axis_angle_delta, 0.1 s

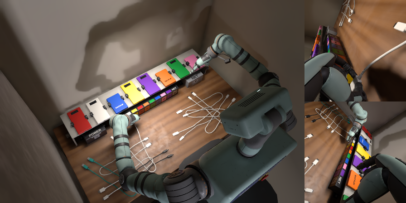R 497 -267 1046, 8 -2 -100, 25 97 0, 61, tips 13 -11 103, 13 89 104, 5 37 62. L 530 139 828, 30 -1 -96, -4 100 -2, 5, tips 14 -26 90, 15 -51 92, 5 -38 52. Base. Camera -61 446 2074, 44 -32 -84, -56 -83 2

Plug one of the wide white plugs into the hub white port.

right position: 0.0 0.0 0.0; gripper: 6.0; thumb: 0.0 0.0 0.0; index: 0.1 0.0 0.0; middle: 0.0 0.0 0.0
left position: 0.0 0.0 0.0; gripper: 0.0; thumb: 0.0 -0.6 -0.3; index: 0.1 0.6 -0.3; middle: 0.0 0.0 0.0
base: 0.0 0.0 0.0
